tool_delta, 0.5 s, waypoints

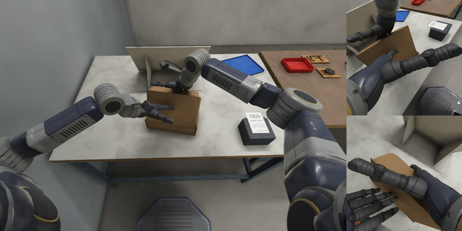R -2 527 431, -24 85 -46, -14 44 89, 96, tips 123 4 33, 27 144 96, 4 153 102, -18 145 98, -39 121 87. L -48 510 297, 29 90 -32, -48 -16 -87, 96, tips 122 -2 32, 27 -143 97, 1 -153 103, -18 -147 95, -40 -123 85. Base. Head 0 55. Camera 1461, 0 82 57, 100 0 0

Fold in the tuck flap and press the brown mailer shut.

R504486463469496487500t499496499i500500500m500500500r500500500l498505494 L499499500499501499499t500502500i500500499m510493491r499498497l500500500 B500500500 E500500
